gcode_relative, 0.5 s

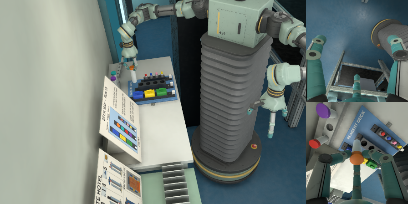R 427 -456 203, 1 -1 -100, -75 67 -2, 29, tips 0 -23 146, 19 11 146, -19 11 147. L 455 381 272, 0 0 -100, 0 -100 0, 142, tips 0 82 147, 71 -41 147, -71 -41 147. Base. Camera 1297 593 1136, -51 -53 -67, -65 75 -11

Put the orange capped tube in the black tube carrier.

T1 G91 G1 X-16.5 Y13.2 Z-19.5 A0.0 B0.0 C0.0 S13.7
T1 M100 (thumb) 0.0 -2.6 0.8
T1 M100 (index) 2.9 2.0 0.9
T1 M100 (middle) -3.9 1.0 1.1
T2 G91 G1 X0.4 Y0.3 Z-0.3
